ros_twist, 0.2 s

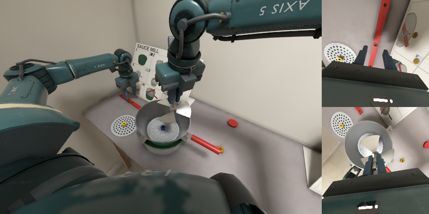R 363 131 242, 11 12 -99, 80 -60 2, 11. L 472 427 67, -1 2 -100, 97 -22 -2, 44. Base. Camera 101 38 478, 63 33 -70, 47 -88 0

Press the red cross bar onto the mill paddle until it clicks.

right_twist: {linear: {x: -0.045, y: 0.115, z: -0.090}, angular: {x: 0.00, y: -0.01, z: 0.02}}
right_gripper: {position: 0.001}
left_twist: {linear: {x: 0.004, y: 0.003, z: -0.006}, angular: {x: -0.02, y: 0.02, z: 0.01}}
left_gripper: {position: 0.044}
cmd_vel: {linear: {x: 0.000, y: 0.000}, angular: {z: 0.00}}
